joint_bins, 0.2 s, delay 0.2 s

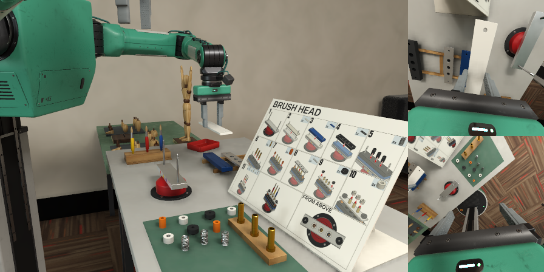R joints 98 38 -59 123 -63 115 -87, 396 -152 453, 0 0 -100, 0 -100 0, 110. L joints 87 51 -96 119 84 -84 7, 499 219 175, 1 1 -100, -87 -49 -1, 39. Torso joints 686. Base. Camera 632 -796 381, -15 96 -24, 99 15 -1

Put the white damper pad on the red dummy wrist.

128 128 128 128 128 128 128 255 127 125 128 126 127 129 130 67 128 128 128 128
